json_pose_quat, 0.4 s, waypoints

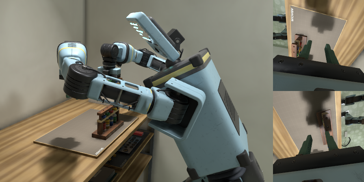R 477 -64 207, 0 0 -100, -100 0 0, 40. L 543 168 229, 1 0 -100, 100 -1 1, 40. Base. Camera -96 1141 573, 32 -91 -26, -94 -34 5
{"right": {"position": [0.477, -0.064, 0.207], "rotation": [0.002, -0.705, 0.709, 0.001], "gripper": 0.040}, "left": {"position": [0.543, 0.168, 0.229], "rotation": [0.003, 0.710, 0.704, 0.002], "gripper": 0.040}, "base": [0.000, 0.000, 0.000]}

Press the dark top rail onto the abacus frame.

{"right": {"position": [0.522, -0.143, 0.233], "rotation": [0.001, -0.705, 0.710, 0.001]}, "left": {"position": [0.542, 0.168, 0.229]}}
